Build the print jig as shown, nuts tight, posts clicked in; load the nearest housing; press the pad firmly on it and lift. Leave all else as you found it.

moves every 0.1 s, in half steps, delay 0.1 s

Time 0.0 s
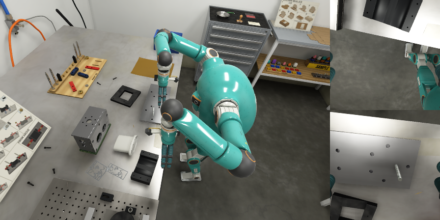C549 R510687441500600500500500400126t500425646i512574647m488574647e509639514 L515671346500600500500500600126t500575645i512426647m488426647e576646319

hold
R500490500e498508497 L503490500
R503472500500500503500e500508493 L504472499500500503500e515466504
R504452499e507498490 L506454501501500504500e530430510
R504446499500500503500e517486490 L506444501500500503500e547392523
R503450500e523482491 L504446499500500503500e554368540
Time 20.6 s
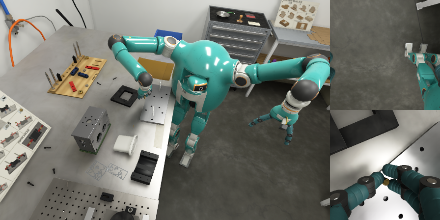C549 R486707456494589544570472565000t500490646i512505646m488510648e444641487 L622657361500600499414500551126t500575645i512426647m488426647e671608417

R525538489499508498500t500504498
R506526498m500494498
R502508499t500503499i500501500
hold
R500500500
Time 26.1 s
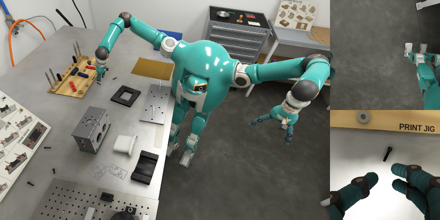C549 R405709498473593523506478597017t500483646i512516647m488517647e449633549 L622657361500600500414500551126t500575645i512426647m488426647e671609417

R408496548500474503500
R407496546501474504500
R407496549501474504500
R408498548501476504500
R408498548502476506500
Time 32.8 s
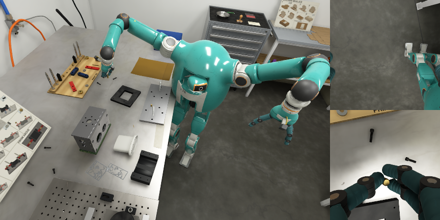C549 R423698492479590538542473587000t500490645i512505645m488510648e446633542 L622657361500600499414500551126t500575645i512426647m488426647e671608418

R599502452500534497500
R597504453500534497500
R599506452500534497500
R596508452500534497500
R596510452499534498500
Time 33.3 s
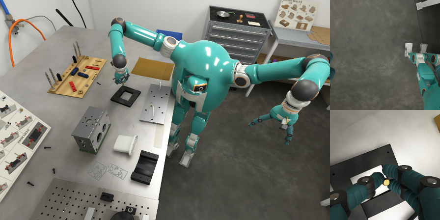C549 R450699478493590543567472569000t500490645i512505645m488510648e441634525 L622657361500600499414500551126t500575645i512426647m488426647e671609417

R596512452500532500500e498502430
R597514453502532499500e503500426
R594516453500534497500e507504428 Le502502499
R593520454499534498500
R594520453499532498500
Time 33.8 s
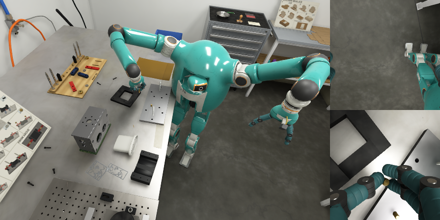C549 R477702465506590543584472546000t500490645i512505645m488510648e441635505 L622657361500600499414500551126t500575645i512426647m488426647e671608418

R594520453499532498500
R593520454499532498500
R591522458499532498500
R566530469499524498500
R533540484499512498500
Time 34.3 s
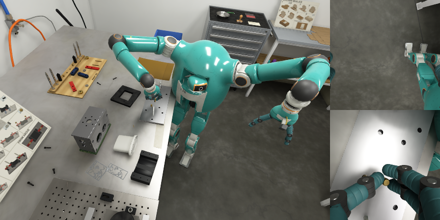C549 R503708452519590539594472519000t500490645i512505645m488510648e446639485 L622657361500600500414500551126t500575645i512426647m488426647e671609417

R511530495t500503499i500501500
R502512499m500494497
hold
hold
R500508500
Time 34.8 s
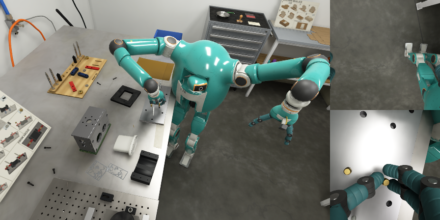C549 R507714450522590538595471514000t500490645i512505645m488510647e447643481 L622657361500600499414500551126t500575645i512426647m488426647e671609417

R500514503
R500516503
R500516500
R502518499
R500516500
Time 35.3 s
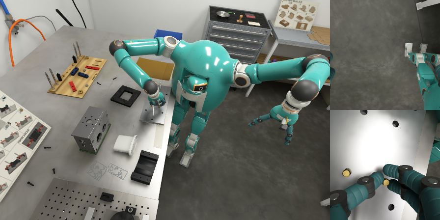C549 R507717450522590538595471514001t500490645i512506645m488510647e446645481 L622657361500600500414500551126t500575645i512426647m488426647e671609417

hold
R500502500
hold
hold
Rt500502499m500496498
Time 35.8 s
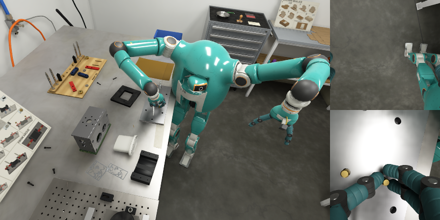C549 R507719450522590537595471514001t500490645i512506645m488510647e446646481 L622657361500600500414500551126t500575645i512426647m488426647e671609417

Rt500501500m500499500
Rt500499500i500501500m500501500
Rt500498500i500503500m500502500
Rt500497500i500504500m500503500
Rt500496500i500505500m500504500
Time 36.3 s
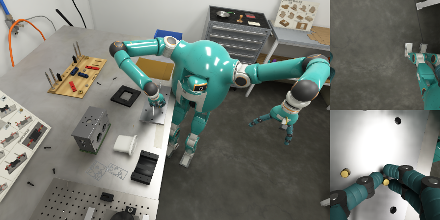C549 R507719450522590538595471514003t500489646i512506645m488511647e446646481 L622657361500600500414500551126t500575645i512426647m488426647e671609417

Rt500495500i500507501m500505500
Ri500506501m500503499
hold
Ri500503501
R500498500
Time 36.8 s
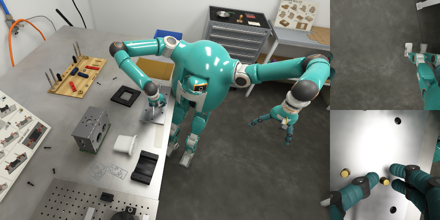C549 R507719450522590537595471514015t500483646i512514646m488516647e446646481 L622657361500600500414500551126t500575645i512426647m488426647e671609417

R500486500
R500472500
R500466500
R500468500
R500482500
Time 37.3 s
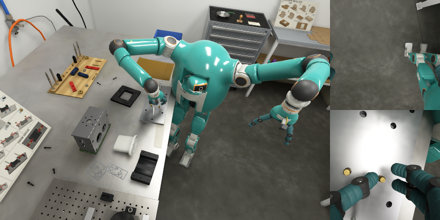C549 R507714450522590537595471514016t500483646i512516647m488516646e446643481 L622657361500600500414500551126t500575645i512426647m488426647e671609417

R500494500
hold
hold
R474500509498492501500
R444498519494482502500
R420498529490472500500
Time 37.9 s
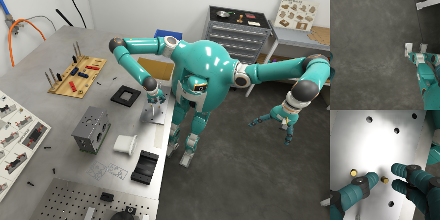C549 R503712451520591537594472519016t500483646i512516647m488516646e446642483 L622657361500600500414500551126t500575645i512426647m488426647e671609417

R405498533490466500500
R399496535488464501500
R399496535488464501500
R400496536490464503500
R398498537490462503500
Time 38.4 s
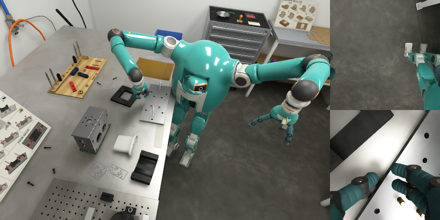C549 R477711461508594532583476550016t500483646i512516647m488516646e440640505 L622657361500600500414500551126t500575645i512426647m488426647e671609417

R397496536490462503500
R399496535494462505500
R399496535495462506500
R399498535495462506500
R399498535496462505500
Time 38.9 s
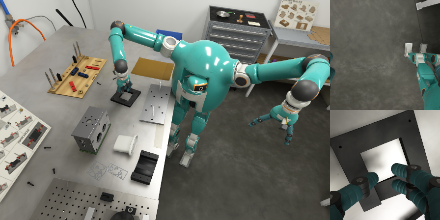C549 R449710471495597525561483577016t500483646i512516647m488516646e441638526 L622657361500600500414500551126t500575645i512426647m488426647e671609417

R399496535496462505500
R397496536495462506500
R397496536496460508500
R399498535499460508500
R400498533502462509500
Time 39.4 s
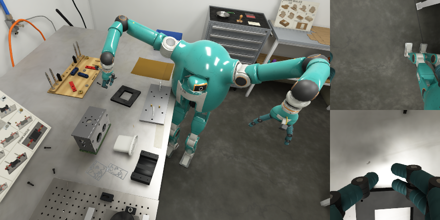C549 R420709481482597518530488595016t500483646i512516647m488516646e444636540 L622657361500600500414500551126t500575645i512426647m488426647e671609417

R399496535503462510500
R399496535503462510500
R399496535502464509500
R397498536502464509500
R397498536504462512500
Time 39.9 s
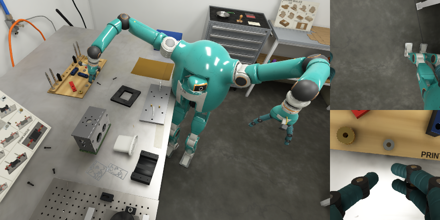C549 R392708490469594511497487599016t500483646i512516647m488516646e447635546 L622657361500600500414500551126t500575645i512426647m488426647e671609417

R399498535507462512500
R399498535507464512500
R399498535507464512500
R399498535509464513500e490508473
R398498533511466515500e485514469
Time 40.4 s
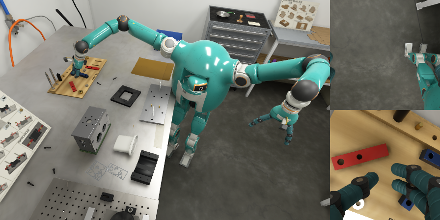C549 R364707501457590505465479591016t500483646i512516647m488516646e445637544 L622657361500600499414500551126t500575645i512426647m488426647e671609417

R398496530509466516500e483524463
R405504533508466514500
R429518522504474509500
R461536511504486505500
R484526502
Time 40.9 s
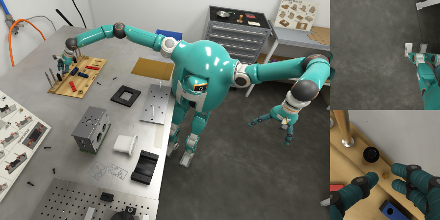C549 R340709509448585498445467577016t500483646i512516647m488516646e441644534 L622657361500600500414500551126t500575645i512426647m488426647e671609417

hold
hold
R502502499
hold
hold
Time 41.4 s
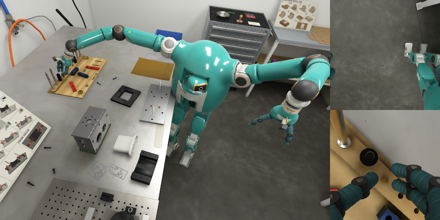C549 R339711509447585498444467576016t500483646i512516647m488516646e440647532 L622657361500600500414500551126t500575645i512426647m488426647e671609417

hold
R500502497
hold
hold
hold
R496512505500498500500
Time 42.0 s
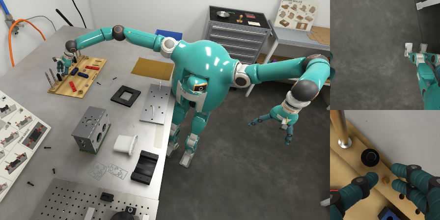C549 R339712509447585498444467576016t500483646i512516647m488516646e440647532 L622657361500600500414500551126t500575645i512426647m488426647e671609417

R493526510
R493532510501498502500
R493528510
R496516505500500500500
hold
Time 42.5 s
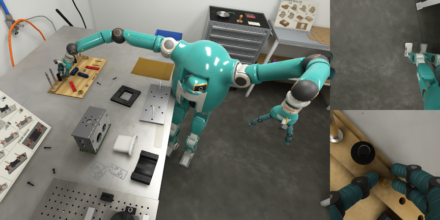C549 R337718511446584498443466575015t500484645i512516647m488516646e439651531 L622657361500600500414500551126t500575645i512426647m488426647e671609417

Rt500499500
Rt500498500
Rt500503500i500495500m500496500
Rt500504501m500495500
Ri500494500
Rt500504500i500494500m500495500
Rt500505500i500494500m500495500
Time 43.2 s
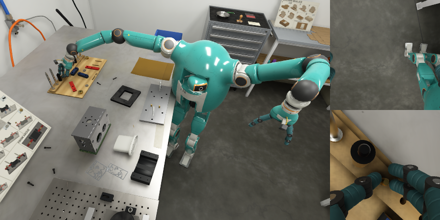C549 R338718511447584498443466575007t500487646i512511647m488512647e439651530 L622657361500600500414500551126t500575645i512426647m488426647e671609417

Rt500505500i500494500m500495500
Rt500503499i500498499m500498499
Rt500503497i500499498m500496497
hold
Rt500506498i500497499m500493498
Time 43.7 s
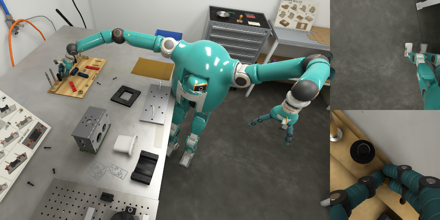C549 R338718511446584498443466575001t500490646i512505646m488511647e439651530 L622657361500600500414500551126t500575645i512426647m488426647e671609417

hold
hold
hold
hold
hold
hold
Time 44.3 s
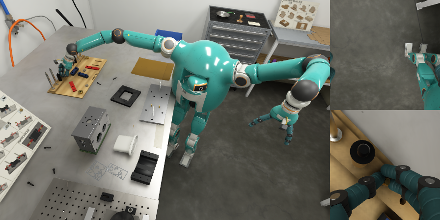C549 R337718511446584498443466575000t500491645i512503645m488511647e439651530 L622657361500600500414500551126t500575645i512426647m488426647e671609417

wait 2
R498488501
R498476501
R500466500
R502464499
R500476500
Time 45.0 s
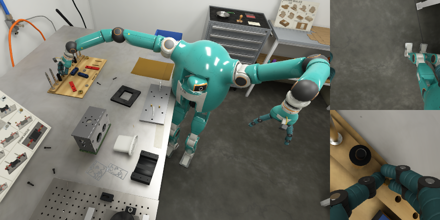C549 R337714511446584498443466575000t500491645i512503645m488511648e439649531 L622657361500600500414500551126t500575645i512426647m488426647e671609417

hold
R500500500
hold
R504498499500502500500
R525494494500512500500
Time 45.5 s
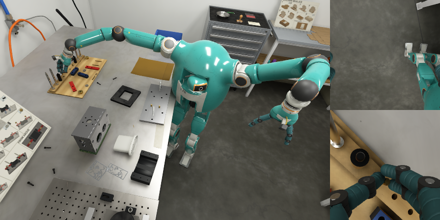C549 R338711511447584498443466575000t500491645i512503645m488511648e440648531 L622657361500600500414500551126t500575645i512426647m488426647e671609417

R551492488500526500500t500504499m500492497
R574490483502538499500
R591486478502544499500
R597484476500548500500
R599484477500550500500
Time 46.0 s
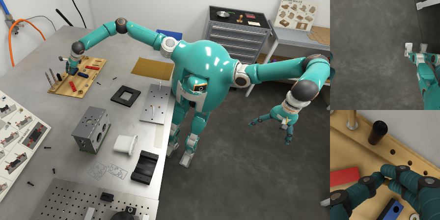C549 R355708507448584514468466589000t500491646i512503645m488511647e443639540 L622657361500600500414500551126t500575645i512426647m488426647e671609417

R599486477500552500500
R599488477500552500500
R599488477502552499500
R599490477500552497500
R601494475500552497500
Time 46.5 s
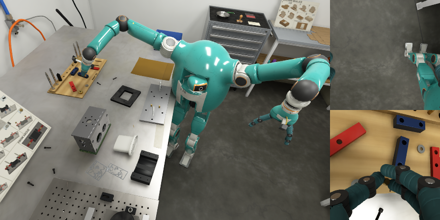C549 R383704501459584536513466593000t500491646i512503645m488511647e445636542 L622657361500600500414500551126t500575645i512426647m488426647e671609417

R599496477500552497500e489496468
R599496477500552497500
R599494477500552497500
R599500477502552496500
R599500477502552496500
